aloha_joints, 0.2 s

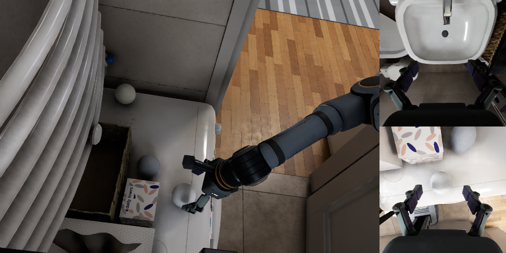R joints -33 61 132 29 -68 50, 375 -325 927, 39 -8 -92, -16 -99 2, 92. L joints 39 56 59 43 -108 -27, 468 626 1076, 0 0 -100, 0 -100 0, 106. Torso joints 813. Camera 457 -30 1659, -7 -55 -83, -99 -8 14
[0.679, 0.983, 1.022, 0.749, -1.888, -0.475, 1.00, -0.573, 1.062, 2.307, 0.509, -1.182, 0.874, 0.87, 0.813]

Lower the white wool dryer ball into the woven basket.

[0.681, 0.982, 1.020, 0.746, -1.887, -0.476, 1.00, -0.517, 0.839, 2.237, 0.432, -1.229, 0.688, 0.87, 0.813]
